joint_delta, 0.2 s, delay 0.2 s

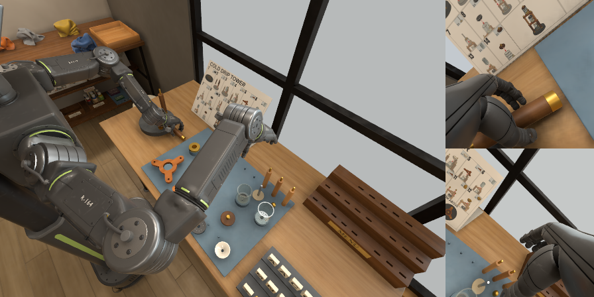R joints 131 80 -118 98 -93 66 -162, 519 -443 335, 0 0 -100, 100 0 0, 81, tips 13 -10 103, 18 89 104, 3 90 105, -11 90 102, -24 88 86. L joints 81 17 -118 99 37 -72 113, 503 26 29, -1 0 -100, -99 -17 1, 37, tips 12 -15 105, 20 -64 106, 5 -64 105, -8 -34 55, -18 -33 50. Torso joints 751. Base. Camera 169 -658 820, 44 44 -78, 74 -67 3

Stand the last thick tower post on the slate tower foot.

L500500500500500500500485t500493500i500509500m500508500r500500500l500500500 B500500500
